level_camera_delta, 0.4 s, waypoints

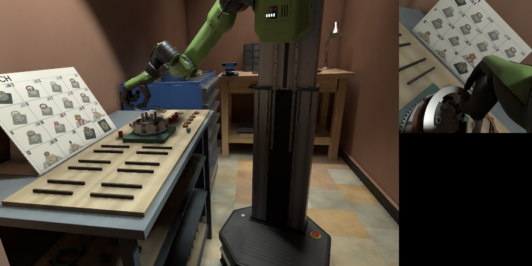R -239 183 873, -14 99 6, -99 -14 -5, 1, tips 18 34 107, 19 56 108, 7 43 69, -10 41 62. Base. Camera 1121, -1 31 95, 100 5 0

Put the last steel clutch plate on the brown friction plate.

R500509498498499498499t500504498i500497498m500500500r500500500 B500500500
